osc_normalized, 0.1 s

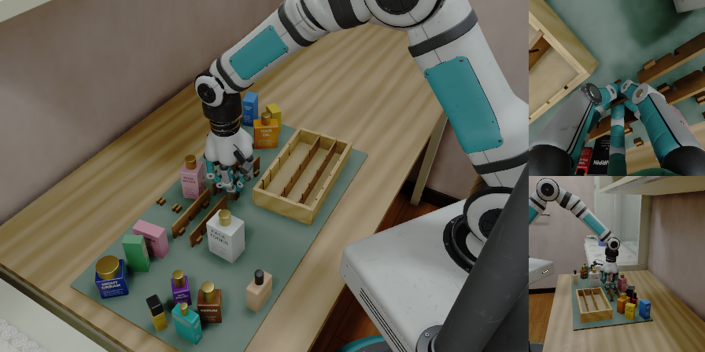R 486 276 817, -8 -6 -99, 81 58 -10, 11, tips 0 -8 147, 10 -2 148, 8 14 146, -9 14 147, -10 -2 148. Base. Camera -215 538 1545, 66 -31 -69, -42 -91 1

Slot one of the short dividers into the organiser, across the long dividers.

[-0.020, -0.032, 0.099, 0.001, -0.002, 0.069, 1.00, 0.000, -0.006, -0.002, 0.006, 0.004, -0.004, 0.000, 0.000, 0.000, 0.000, 0.000, 0.000, -0.008, -0.004, 0.000, 0.000, 0.000, 0.000]
